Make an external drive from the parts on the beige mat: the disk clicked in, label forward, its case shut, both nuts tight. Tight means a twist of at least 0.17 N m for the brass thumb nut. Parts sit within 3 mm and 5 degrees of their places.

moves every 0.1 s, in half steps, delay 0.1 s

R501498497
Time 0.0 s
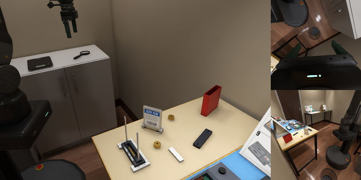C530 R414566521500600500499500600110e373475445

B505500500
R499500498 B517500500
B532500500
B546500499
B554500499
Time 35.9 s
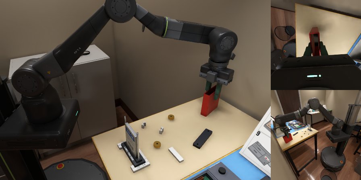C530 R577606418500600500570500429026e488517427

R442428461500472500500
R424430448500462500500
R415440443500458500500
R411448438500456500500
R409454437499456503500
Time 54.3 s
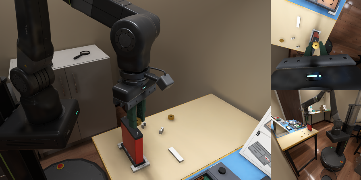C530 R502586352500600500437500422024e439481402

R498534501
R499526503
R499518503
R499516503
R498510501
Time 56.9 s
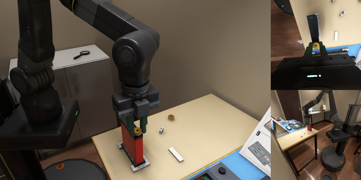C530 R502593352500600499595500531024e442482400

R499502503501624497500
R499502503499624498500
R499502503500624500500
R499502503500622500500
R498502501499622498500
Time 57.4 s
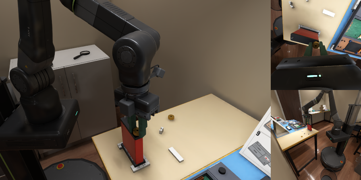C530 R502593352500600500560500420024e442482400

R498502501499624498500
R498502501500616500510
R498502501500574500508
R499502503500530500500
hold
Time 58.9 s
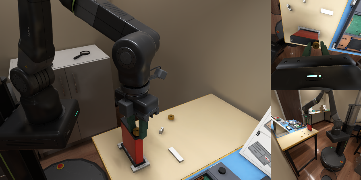C530 R502594352500600500578500437032e442482400

R498498501498378501500
R498498501498378501500
R497498503500378500500
R496498501500378500500
R498498501500378500500
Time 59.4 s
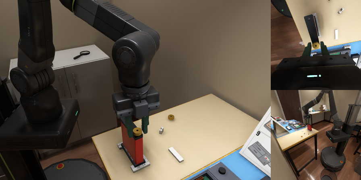C530 R502594352500600500590500543032e442482400

R499498503500378500500
R499498503500378500500
R499498503498378501500
R498498501498378501500
R498498501500378500500
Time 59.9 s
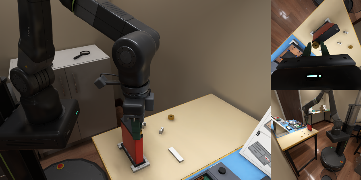C530 R502593352500600500489500599032e442482400

R498498501500378500500
R498498501500378500500
R499498503500376500500
R499498503500378500500
R499500503497378499500
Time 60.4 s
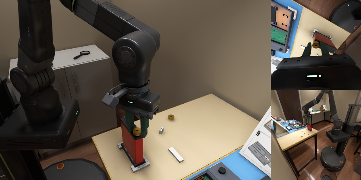C530 R502593352500600500406500533032e442482400

R498498501497378499500
R496498501500378500500
R498498501500378500500
R498498501500386500481
R499498503500428500500
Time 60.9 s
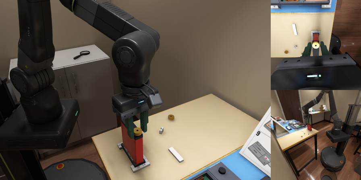C530 R502593352500600500428500430032e442482400

R499498503500472500500
hold
hold
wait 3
R498498501500550500500
R498498501500600500500
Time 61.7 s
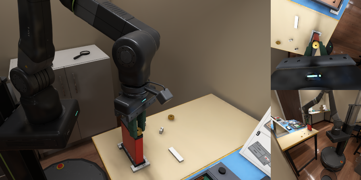C530 R502593352500600500434500424023e442482400

R498500501500622500500
R498500501500622500500
R498500501500622500500
R498500501500622500500
R499500503500622500500
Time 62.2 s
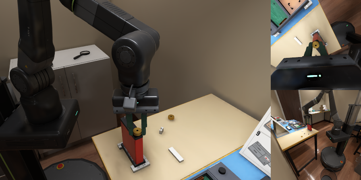C530 R502593352500600500403500525023e442482400

R499500503500622500500
R498500501500622500500
R496500501502622499500
R496500501502622499500
R499500503500624500500
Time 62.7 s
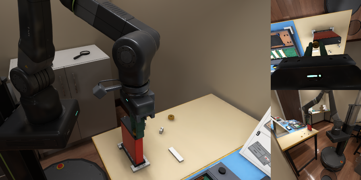C530 R502593352500600500480500598023e442482400

R499500503500624500500
R499500503500622500500
R497500503502622499500
R497500503499622498500
R497500503499622498500
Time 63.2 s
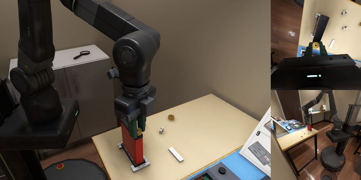C530 R502593352500600500573500569023e442482400

R499500503502622499500
R499500503502622499500
R499500503501622497500
R499500503499622498500
R499500503499624498500
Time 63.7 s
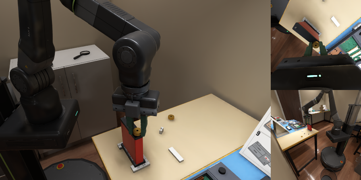C530 R502593352500600500589500454023e442482400

R499500503500624500500
R499500503499622498500
R499500503499622498500
R499500503500614500510
R499500503500572500508
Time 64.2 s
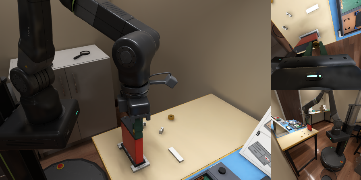C530 R502593352500600500508500400023e442482400

hold
R498500501500504500500
hold
hold
hold
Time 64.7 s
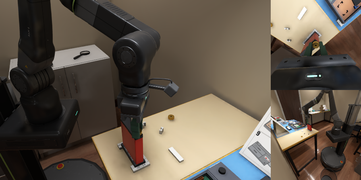C530 R502594352500600500476500403031e442482400

hold
R499498503499492498500
R499498503499450498500
R499498503500406500500
R498498501500382500500
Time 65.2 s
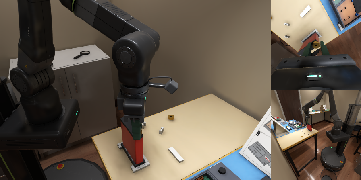C530 R502594352500600500500500400031e442482400

R498498501500378500500
R496498501500378500500
R499498503500378500500
R499498503500378500500
R498498501500378500500
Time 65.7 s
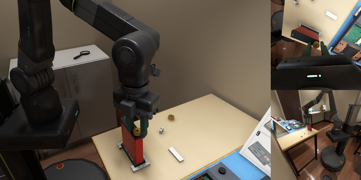C530 R502593352500600500594500467031e442482400

R498498501498378501500
R498498501498378501500
R499498503500378500500
R498498501500378500500
R498500501500378500500
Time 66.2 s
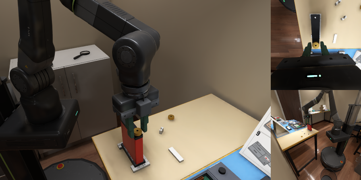C530 R502593352500600500571500570031e442482400

R497500503500378500500
R499498503500378500500
R498498501500376500500
R498498501500376500500
R498498501498378501500
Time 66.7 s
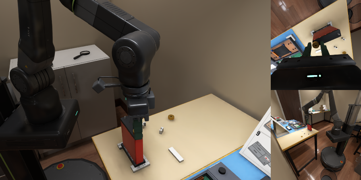C530 R502593352500600500466500594031e442482400

R499498503497378499500
R499498503500378500500
R498498501500378500500
R498498501500378500500
R496498501500378500500
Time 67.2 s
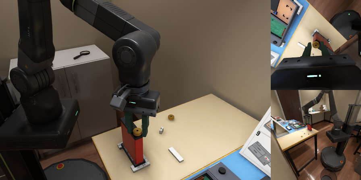C530 R502593352500600500401500511031e442482400

R499498503500378500500
R499498503499378498500
R499500503499386498482
R496498501500428500500
R498498501500472500500
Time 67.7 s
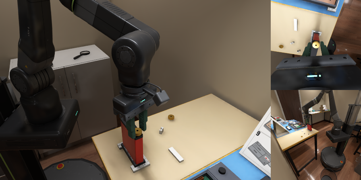C530 R502593352500600500433500425031e442482400

hold
hold
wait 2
R498498501498550501500
R498498501500600500500
R498498501500622500500
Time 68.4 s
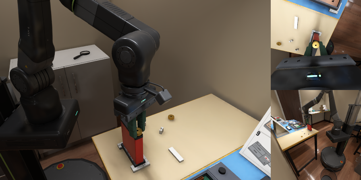C530 R502593352500600500420500439023e442482400

R498498501500622500500
R498498501500622500500
R498498501500622500500
R498498501500622500500
R498498501500622500500
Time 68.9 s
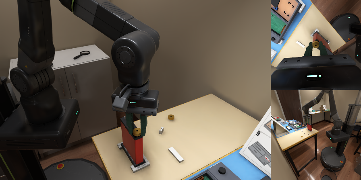C530 R502593352501600500411501545023e442482400

R498498501500624500500
R498500501500624500500
R499500503500622500500
R497500503500622500500
R497500503502622499500
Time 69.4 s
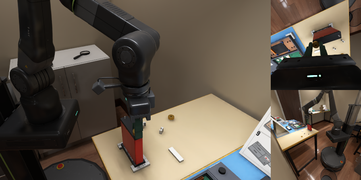C530 R502593352500600499503501600023e442482400

R497500503502622499500
R497500503500622500500
R497500503500622500500
R497500503501622497500
R497500503501624497500
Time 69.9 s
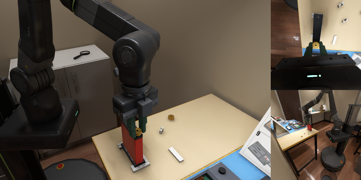C530 R502593352500600499586501551023e442482400

R499500503502624499500
R499500503500622500500
R499500503500622500500
R499500503499622498500
R499500503499622498500
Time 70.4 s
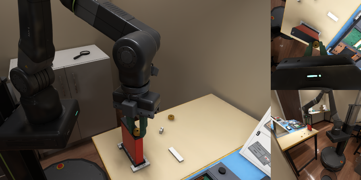C530 R502593352500600500583500444023e442482400

R499500503499622498500
R499500503499622498500
R499500503499614498510
R499500503499574498508
hold
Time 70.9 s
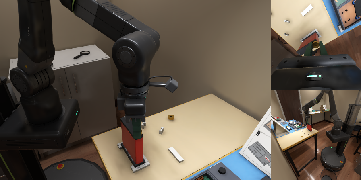C530 R502593352500600500488500401023e442482400

R499500503500504500500
hold
hold
R498498501500492500500
R498498501500450500500
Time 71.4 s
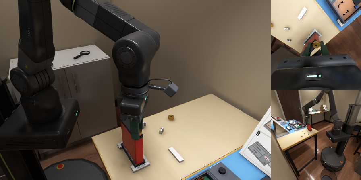C530 R502594352500600500476500403031e442482400

R498498501500404500500
R498498501499382498500
R498498501499378498500
R498498501500378500500
R499498503498378501500
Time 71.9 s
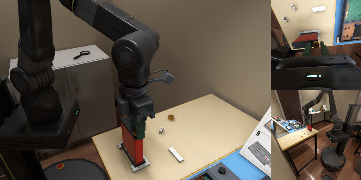C530 R502594352500600500562500422031e442482400

R499498503500378500500
R499498503500378500500
R498498501500378500500
R498498501498378501500
R498498501498378501500
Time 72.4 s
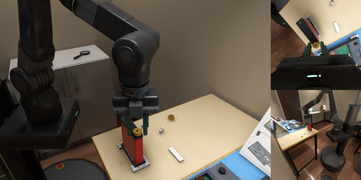C530 R502593352500600500598500522031e442482400

R499498503500378500500
R499498503500378500500
R498498501500378500500
R496500501500378500500
R498500501498378501500
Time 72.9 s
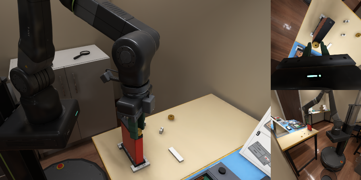C530 R502593352500600500522500597031e442482400

R499498503498376501500
R499498503500376500500
R498498501500378500500
R498498501500378500500
R499498503500378500500
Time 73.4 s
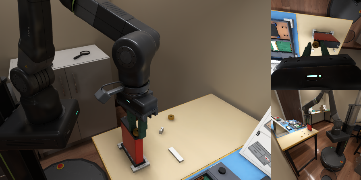C530 R502593352500600500422500562031e442482400

R498498501500378500500
R498498501497378499500
R496498501499378498500
R497498503500378500500
R498498501500386500482
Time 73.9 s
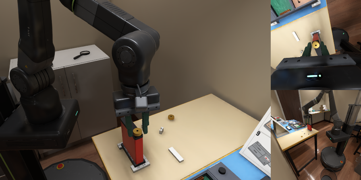C530 R502593352500600500410500456031e442482400

R499500503500428500500
R498500501500474500500
hold
hold
R499498503
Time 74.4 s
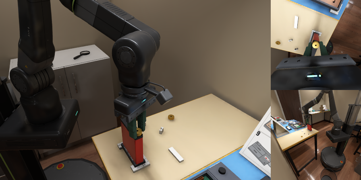C530 R502593352500600500437500422024e442482400

hold
hold
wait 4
R499498503499548498500
R499498503499600498500
R499498503500620500500
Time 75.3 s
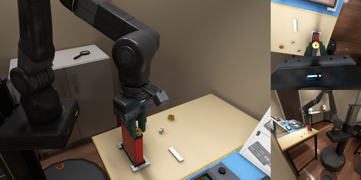C530 R502593352500600500420500440024e442482400

R499498503500622500500
R497498503500622500500
R497498503502622499500
R497498503502622499500
R499498503500622500500
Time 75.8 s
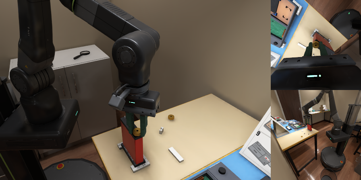C530 R502593352500600500411500545024e442482400

R499498503500622500500
R499498503500622500500
R497498503500624500500
R497498503500624500500
R497498503502622499500
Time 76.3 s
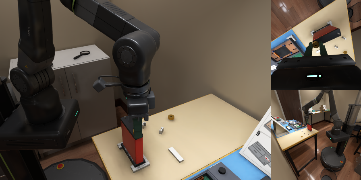C530 R502593352500600499514501599024e442482400

R499500503502622499500
R499500503502622499500
R499498503502622499500
R497498503500622500500
R497498503500622500500
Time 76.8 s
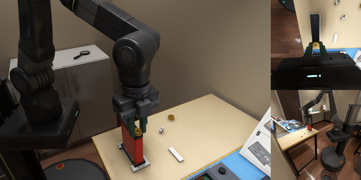C530 R502593352500600500591500541024e442482400

R497498503499622498500
R497498503499624498500
R499500503502624499500
R499500503502622499500
R499500503500622500500
